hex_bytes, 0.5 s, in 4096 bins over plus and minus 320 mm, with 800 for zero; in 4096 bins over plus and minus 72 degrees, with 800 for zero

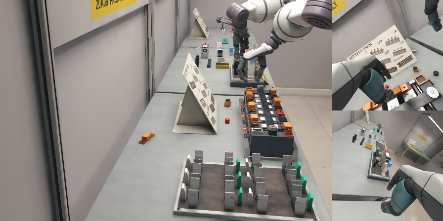R 385 432 1985, 0 100 0, 54 0 84, 25, tips 21 26 153, 22 89 154, 8 54 93. L 390 479 1703, -2 100 1, 99 2 -13, 35, tips 21 -31 153, 33 -86 155, 9 -85 154. Base. Camera 660, 0 35 94, 100 0 0

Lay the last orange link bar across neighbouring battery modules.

800800800800800800CAE8008008008008008008008008007FE7FE7F4800800800B47800800800800808800800800800800802800
